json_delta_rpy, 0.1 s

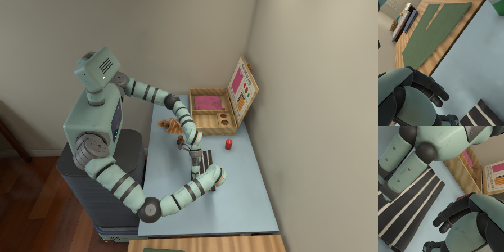R 568 -174 106, 16 -1 -99, 6 100 0, 24, tips 12 21 105, 18 58 105, 3 57 105. L 480 -159 105, 13 0 -99, -2 100 0, 23, tips 13 -22 105, 18 -57 105, 3 -57 105. Base. Camera 411 -762 1042, 3 72 -70, 100 -3 2

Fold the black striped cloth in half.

{"right": {"position": {"x": 0.3, "y": 0.0, "z": -11.6}}, "left": {"position": {"x": 0.3, "y": -0.1, "z": -11.6}, "grip": 0.29}}
